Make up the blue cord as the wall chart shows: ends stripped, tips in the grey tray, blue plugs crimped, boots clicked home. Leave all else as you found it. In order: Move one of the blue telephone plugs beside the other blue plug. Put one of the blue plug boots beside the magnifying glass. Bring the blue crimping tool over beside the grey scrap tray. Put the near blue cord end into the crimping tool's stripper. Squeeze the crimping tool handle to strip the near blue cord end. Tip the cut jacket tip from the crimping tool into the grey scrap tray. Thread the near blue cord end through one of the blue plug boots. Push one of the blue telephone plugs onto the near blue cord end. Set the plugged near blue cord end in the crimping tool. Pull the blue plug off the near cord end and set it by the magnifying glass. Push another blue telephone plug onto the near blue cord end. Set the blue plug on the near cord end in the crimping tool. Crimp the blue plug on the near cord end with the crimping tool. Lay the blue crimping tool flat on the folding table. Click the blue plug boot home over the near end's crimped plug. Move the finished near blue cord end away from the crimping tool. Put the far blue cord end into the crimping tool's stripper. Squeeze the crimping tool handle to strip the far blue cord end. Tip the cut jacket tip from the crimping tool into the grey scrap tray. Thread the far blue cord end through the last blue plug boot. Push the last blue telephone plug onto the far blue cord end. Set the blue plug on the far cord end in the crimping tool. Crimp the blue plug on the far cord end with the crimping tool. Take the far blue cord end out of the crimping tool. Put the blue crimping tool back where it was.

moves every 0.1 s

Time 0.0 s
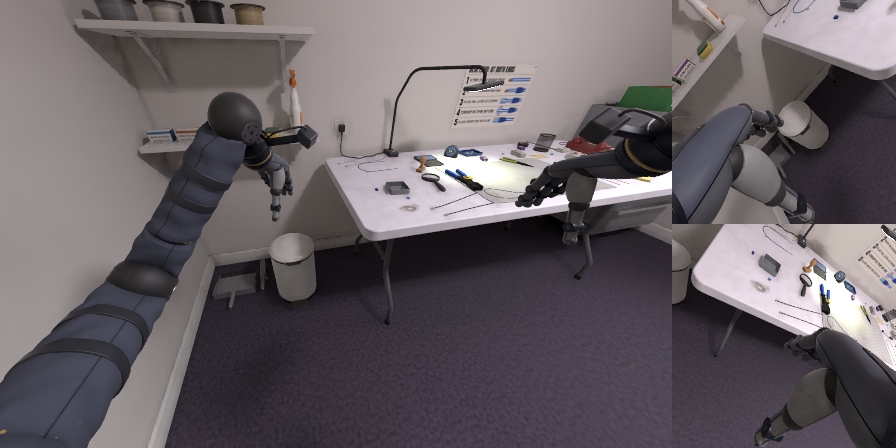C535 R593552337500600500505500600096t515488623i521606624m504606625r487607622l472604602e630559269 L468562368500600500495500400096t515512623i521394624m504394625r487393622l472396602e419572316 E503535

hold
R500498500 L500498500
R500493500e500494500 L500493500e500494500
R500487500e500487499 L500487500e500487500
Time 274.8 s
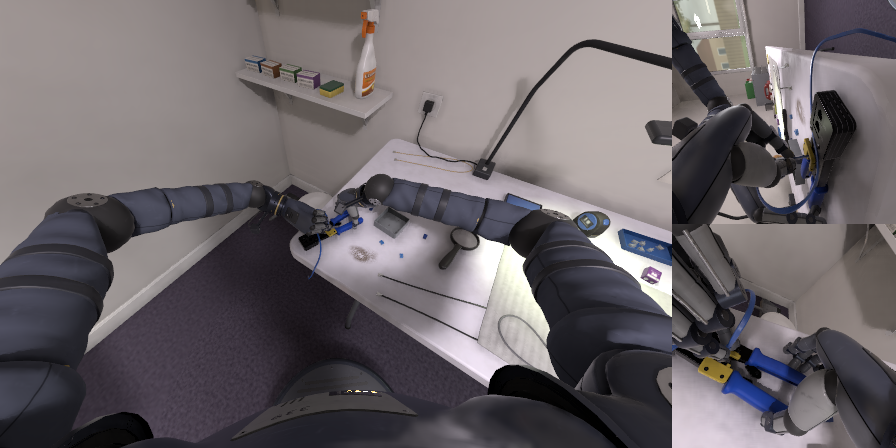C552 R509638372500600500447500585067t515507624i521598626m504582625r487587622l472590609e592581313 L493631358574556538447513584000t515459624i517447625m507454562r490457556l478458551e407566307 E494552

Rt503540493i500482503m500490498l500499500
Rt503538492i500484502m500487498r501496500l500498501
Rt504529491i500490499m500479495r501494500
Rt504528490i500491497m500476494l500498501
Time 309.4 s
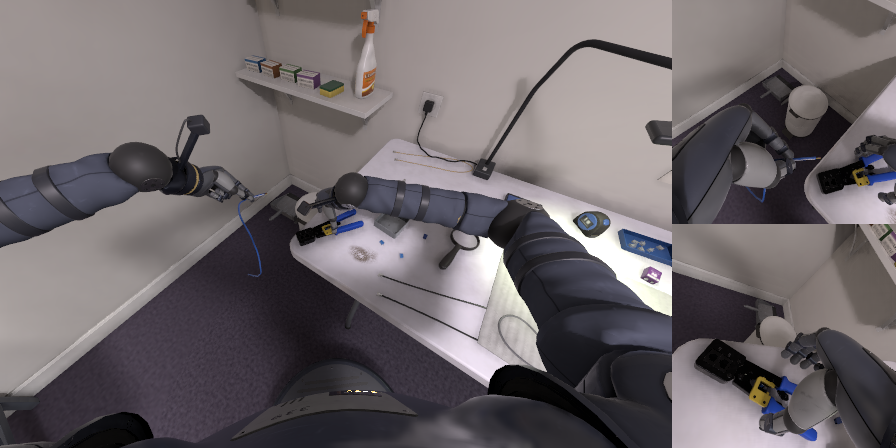C552 R493627361500600499457501590074t515502625i521592625m504592625r488592622l472592608e583580318 L447595352561579509545475414000t514459624i517447626m507455562r490457556l478458551e369551271 E494552

hold
L501500500500500500500
hold
hold
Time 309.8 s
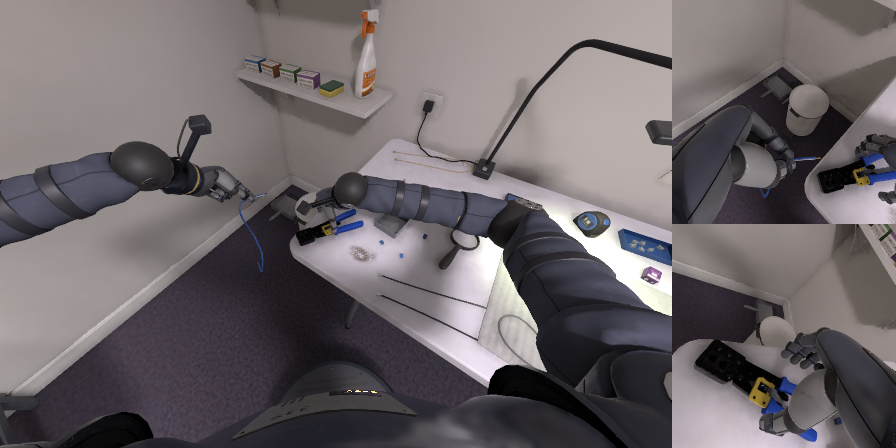C552 R493627361500600499457501590074t515502625i521592625m504592625r488592622l472592608e582580318 L447595352560579508545475415000t514459624i517447626m507455562r490457556l478458551e369551271 E494552

hold
hold
hold
hold
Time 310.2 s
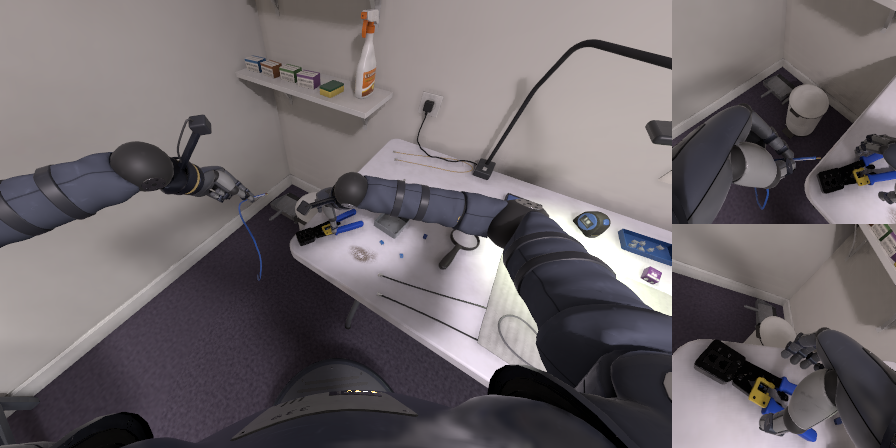C552 R493627361500600499457501590074t515502625i521592625m504592625r488592622l472592608e582580318 L447595352560579508545475414000t514459624i517447626m507455562r490457556l478458551e369551271 E494552

hold
hold
hold
hold
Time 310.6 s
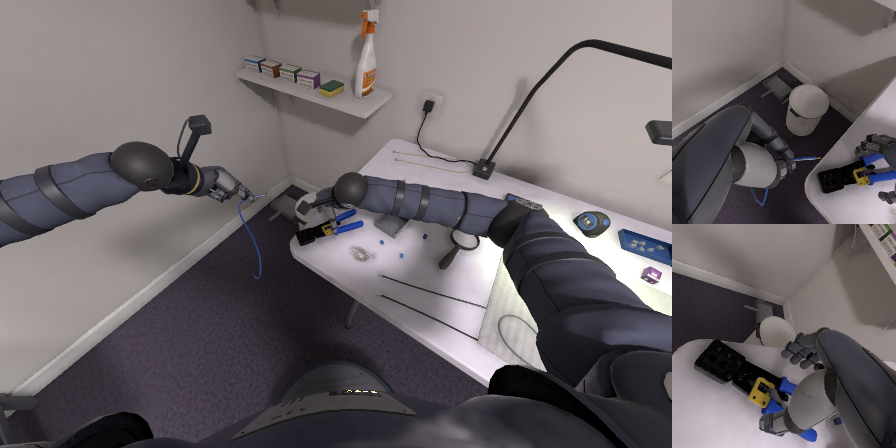C552 R493627361500600499457501590074t515502625i521592625m504592625r488592622l472592608e583580318 L447595352560579508545475414000t514459624i517447626m507455562r490457556l478458551e369551271 E494552

hold
hold
hold
hold
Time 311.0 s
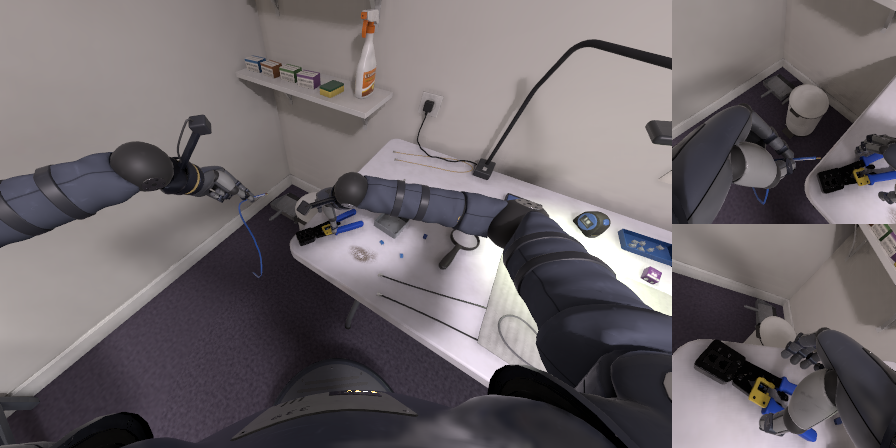C552 R493627361500600499457501590074t515502625i521592625m504592625r488592622l472592608e583580318 L447595352560579508545475414000t514459624i517447626m507455562r490457556l478458551e369551271 E494552

hold
hold
hold
hold
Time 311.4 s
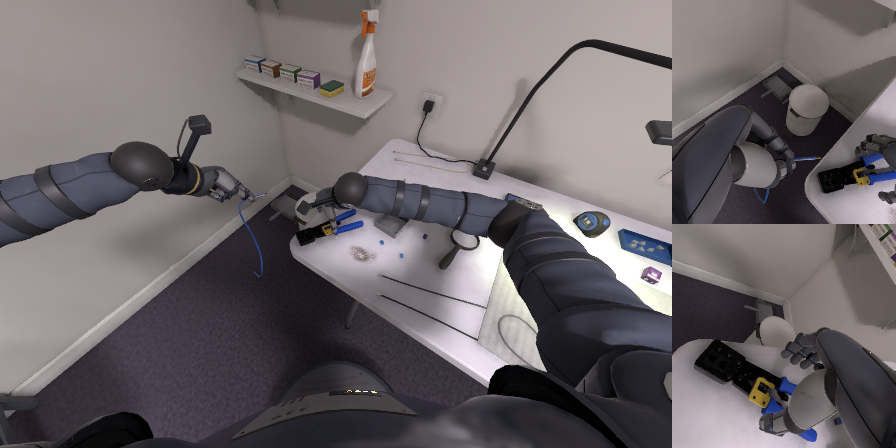C552 R493627361500600499457501590074t515502625i521592625m504592625r488592622l472592608e583580318 L447595352560579508545475414000t514459624i517447626m507455562r490457556l478458551e369551271 E494552

hold
hold
hold
hold
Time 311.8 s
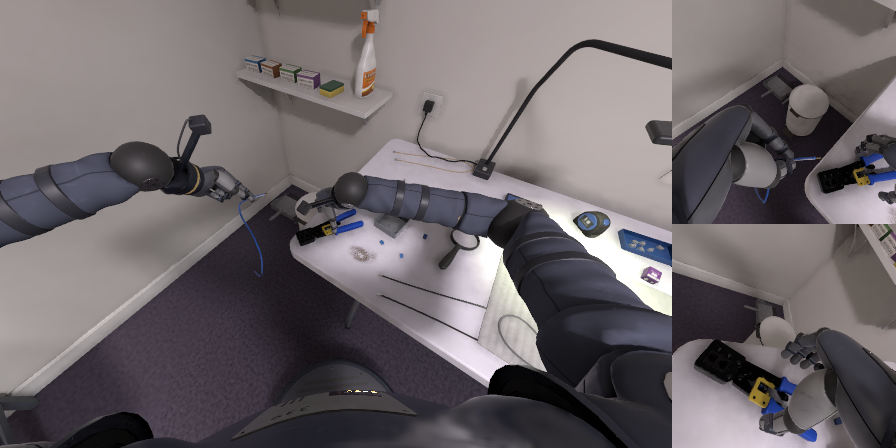C552 R493627361500600499457501590074t515502625i521592625m504592625r488592622l472592608e583580318 L447595352560579508545475414000t514459624i517447626m507455562r490457556l478458551e369551271 E494552

hold
hold
R500501500
R500505500
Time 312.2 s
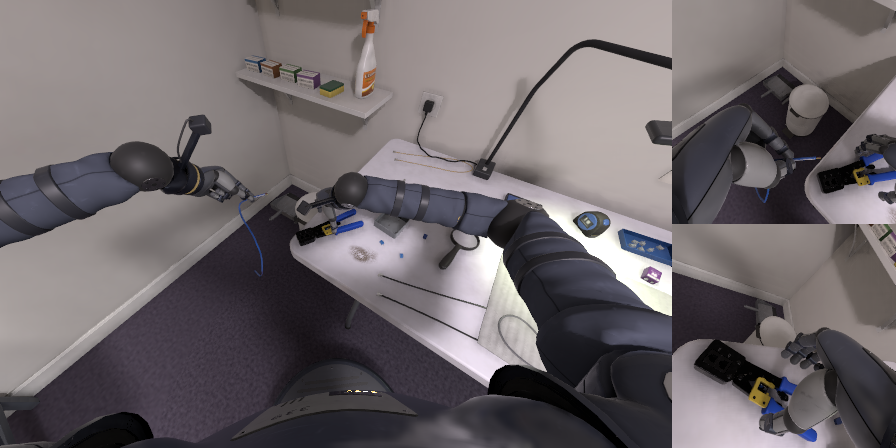C552 R493627361500600499457501590074t515502625i521592625m504592625r488592622l472592608e582580318 L447595352560579508545475414000t514459624i517447626m507455562r490457556l478458551e369551271 E494552

R500510500
R500515500
R500518499
R500520499
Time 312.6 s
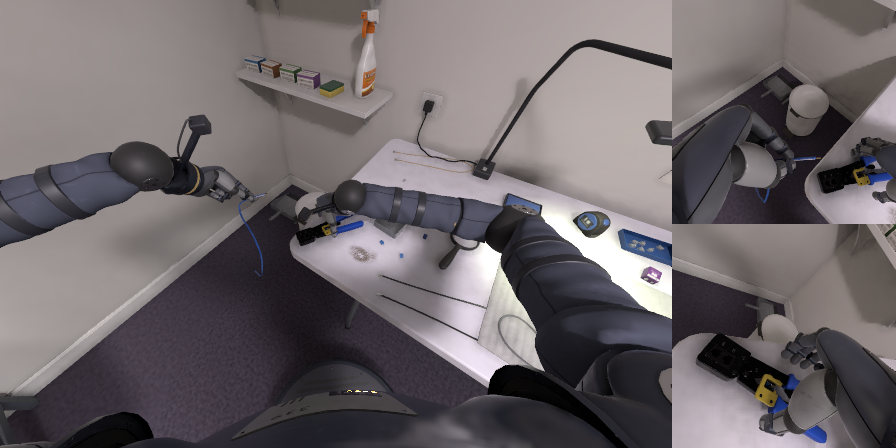C552 R493633361500600499457501590074t515502625i521592625m504592625r488592622l472592608e582583316 L447595352560579508545475414000t514459624i517447626m507455562r490457556l478458551e369551271 E494552

R501519500
R500512500
R500503500
R500500499
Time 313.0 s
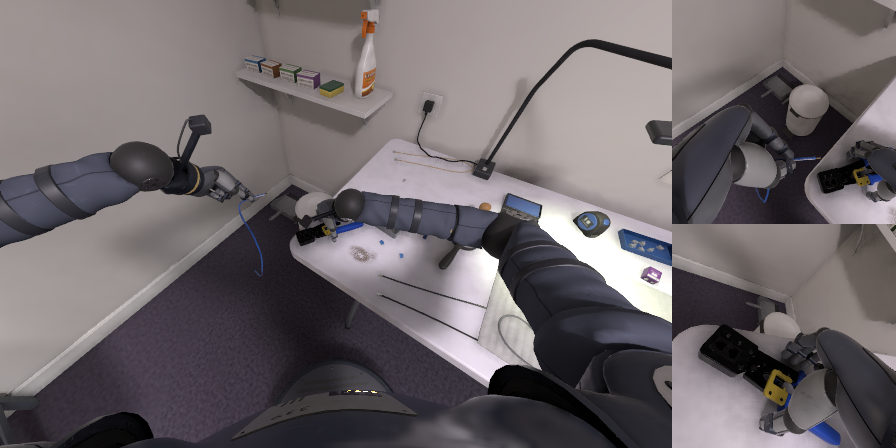C552 R493638361500600499457501590074t515502625i521592625m504592625r488592622l472592608e582585315 L447595352560579508545475414000t514459624i517447626m507455562r490457556l478458551e369551271 E494552

hold
Rt500502500i500495500m500496500r500496500l500495501
Rt500503500m500495500r500495500
Ri500495500m500495500r500495500l500496500
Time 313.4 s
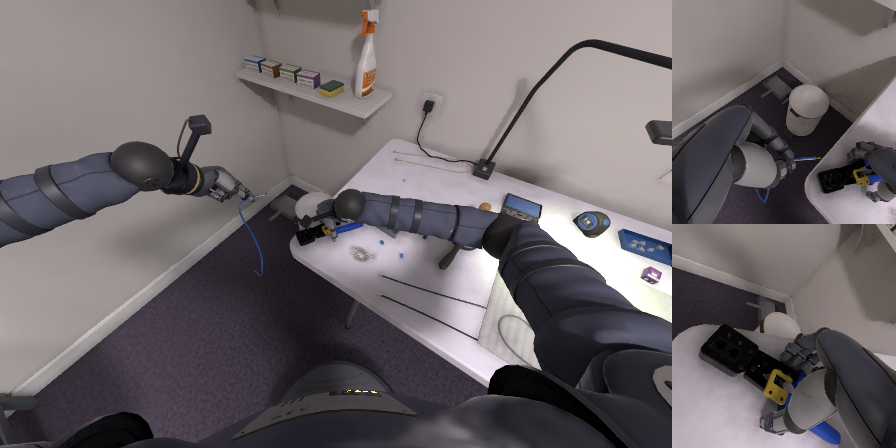C552 R493638361500600499457500590068t515504625i521587625m504588625r488589622l473585610e582585315 L447595352560579508545475414000t514459624i517447626m507455562r490457556l478458551e369551271 E494552

Rt500503500i500495500m500495500r500501500l499500499
Rt500503500i500495500m500495500r500502500l499502499
Ri500495500m500495500l499503498
Rt500503500i500495500m500495500l499504498
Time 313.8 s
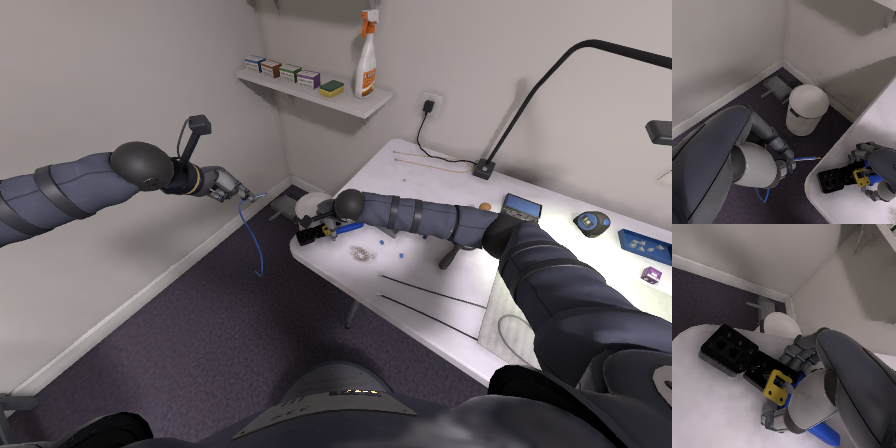C552 R493638361500600499457501590059t515507625i521581625m504582625r488591622l473582611e582585315 L447595352560579508545475414000t514459624i517447626m507455562r490457556l478458551e369551271 E494552

Rt500503500i500495500m500495500l499504498
Rt500503500i500500501m501500500l499508498
Rt500503500i500502500m500502500
Rt500504500
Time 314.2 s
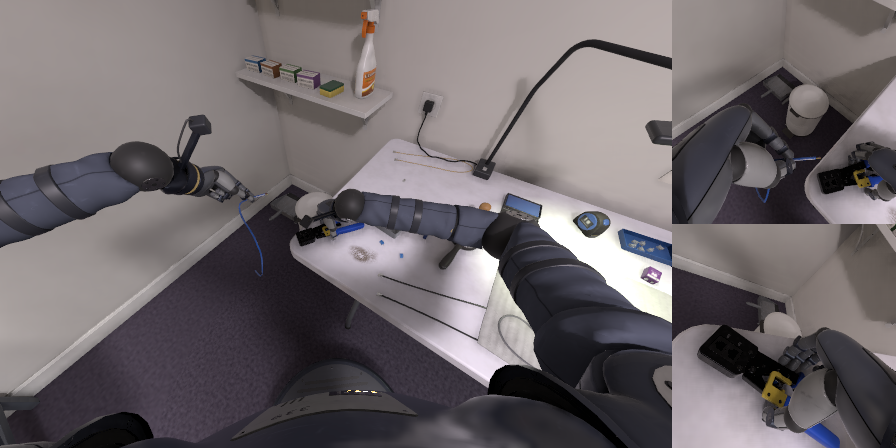C552 R493638361500600499457501590055t515511625i521581626m504582625r488591622l472589609e582585315 L447595352560579508545475414000t514459624i517447626m507455562r490457556l478458551e369551271 E494552

hold
Rt500504500
Rt500504500
Rt500504500
Rt500502499i500498500m500499500
Rt501515497i500491499m500495499r500498500
Rt502529493i500484498m500491498r500496500l500499500
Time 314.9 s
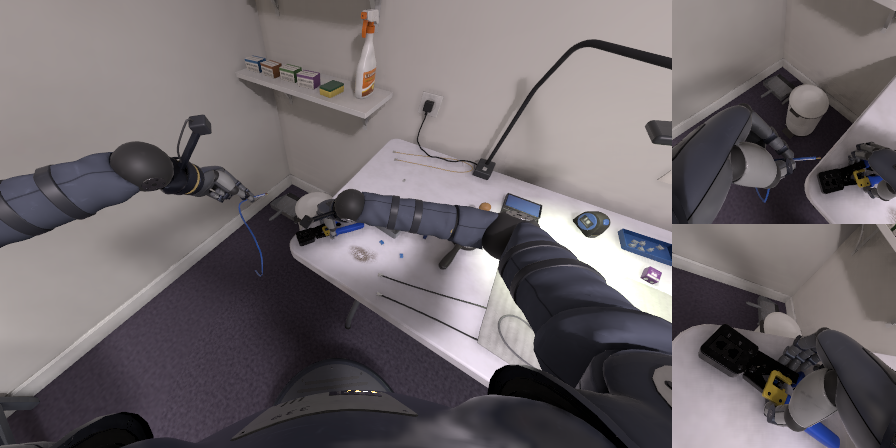C552 R493638361500600499457501590048t515517624i521579625m504581625r488590622l472590609e582585315 L447595352560579508545475414000t514459624i517447626m507455562r490457556l478458551e369551271 E494552

Rt504538488i499479496m500489498r500494500l500498501
Rt504534489i499479496m500489498r500494500
Rt503530489i499474494m501484497r500494500l500498501
Rt503529489i499473493m501483496r500494500l500499500
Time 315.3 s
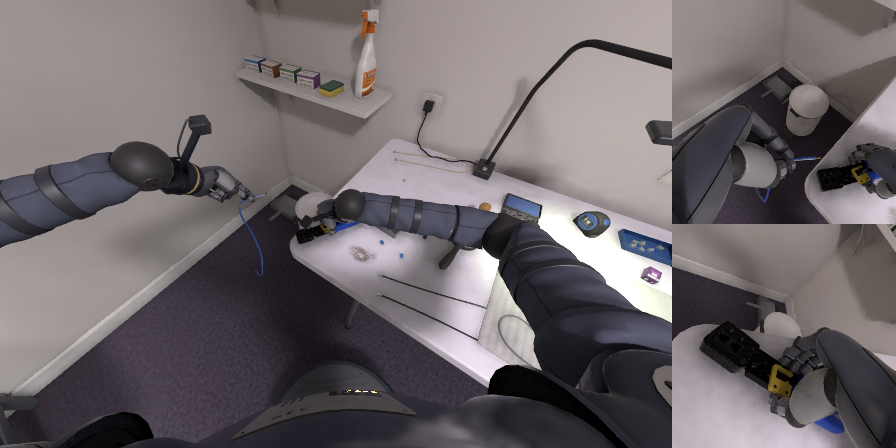C552 R493639361500600499457500590033t515528623i521576625m504577625r488583622l472588610e582585315 L447595352560579508545475414000t514459624i517447626m507455562r490457556l478458551e369551271 E494552

Rt504530488i499473493r500495499
Rt503532487m500486496r500495499l500501500
hold
hold
